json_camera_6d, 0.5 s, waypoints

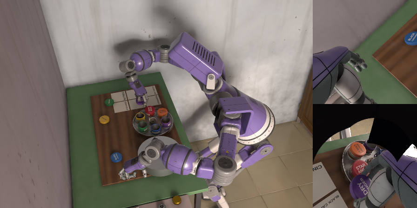R -90 -24 1986, -3 68 73, 64 57 -51, 52, tips 15 13 124, 24 80 125, 6 80 125, -10 42 56. L -100 328 1563, 5 74 67, 100 -4 -3, 79, tips 15 1 125, 24 -93 126, 6 -94 126, -10 -40 66. Base. Camera 1396, -5 -75 -67
{"right": {"position": [-0.090, -0.024, 1.986], "rotation": [0.766, -0.453, 0.456, 0.642, 0.572, -0.510], "gripper": 0.052, "thumb": [0.015, 0.013, 0.124], "index": [0.024, 0.080, 0.125], "middle": [0.006, 0.080, 0.125], "ring": [-0.010, 0.042, 0.056]}, "left": {"position": [-0.100, 0.328, 1.563], "rotation": [-0.010, -0.667, 0.745, 0.999, -0.045, -0.027], "gripper": 0.079, "thumb": [0.015, 0.001, 0.125], "index": [0.024, -0.093, 0.126], "middle": [0.006, -0.094, 0.126], "ring": [-0.010, -0.040, 0.066]}, "base": [0.000, 0.000, 0.000]}

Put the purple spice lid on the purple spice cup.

{"right": {"position": [0.013, 0.046, 1.902], "rotation": [0.713, -0.494, 0.498, 0.695, 0.595, -0.404], "gripper": 0.037, "thumb": [0.015, 0.027, 0.123], "index": [0.023, 0.072, 0.124], "middle": [0.006, 0.073, 0.124], "ring": [-0.010, 0.043, 0.056]}, "left": {"position": [-0.100, 0.328, 1.563], "rotation": [-0.010, -0.667, 0.745, 0.999, -0.044, -0.027], "gripper": 0.079, "thumb": [0.015, 0.001, 0.125], "index": [0.024, -0.093, 0.126], "middle": [0.006, -0.094, 0.126], "ring": [-0.010, -0.040, 0.066]}, "base": [0.000, 0.000, 0.000]}
